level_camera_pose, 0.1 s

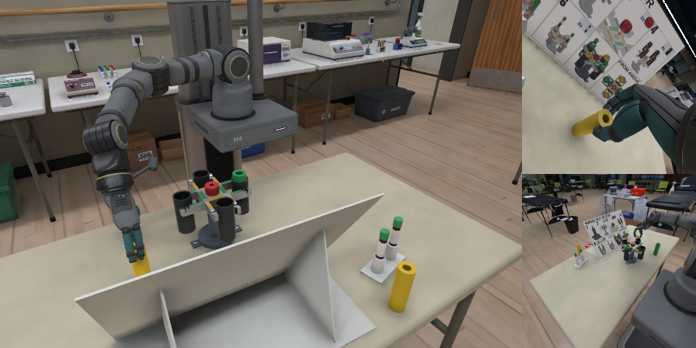R -245 441 493, 0 100 0, 38 0 -92, 32, tips 13 16 104, 18 61 106, 4 62 105. Base. Camera 542, -1 49 87, 100 1 0
R439610373500600500538500408032t500500500i500500500m500500500 B500500500

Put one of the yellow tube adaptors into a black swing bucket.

R439610373500600500538500408024t500504500i500494500m500495500
